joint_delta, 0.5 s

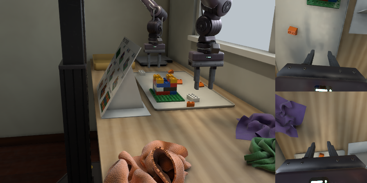R joints 59 73 -94 106 -60 -18 31, 355 -348 136, 0 0 -100, -100 3 0, 40. L joints 62 56 -109 112 -54 -29 48, 307 222 97, 0 0 -100, -100 2 0, 45. Torso joints 868. Base. Camera -33 -1217 394, 16 94 -29, 99 -17 1

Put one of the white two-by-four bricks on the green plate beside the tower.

R500499500499499500500500 L464670473456635567278500 B500500500
